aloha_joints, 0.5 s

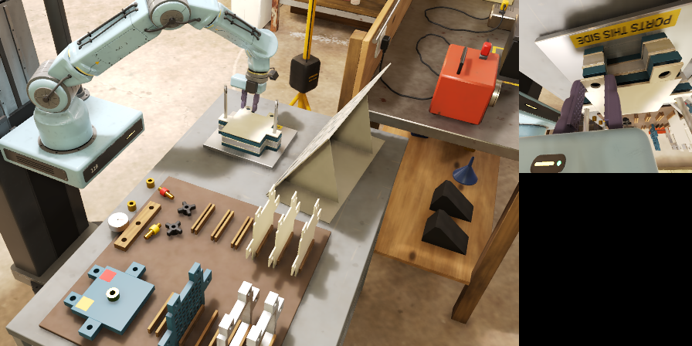R joints -22 49 27 86 -54 73 133, 516 326 80, 0 -21 -98, 100 -1 0, 27. Torso joints 541. Base. Camera 1027 -869 962, -28 69 -66, 91 40 4
[-0.391, 0.856, 0.478, 1.500, -0.937, 1.277, 2.313, 0.37, 0.541, 0.000, 0.000, 0.000]

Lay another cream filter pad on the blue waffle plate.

[-0.391, 0.856, 0.477, 1.500, -0.937, 1.275, 2.314, 0.56, 0.541, 0.000, 0.000, 0.000]
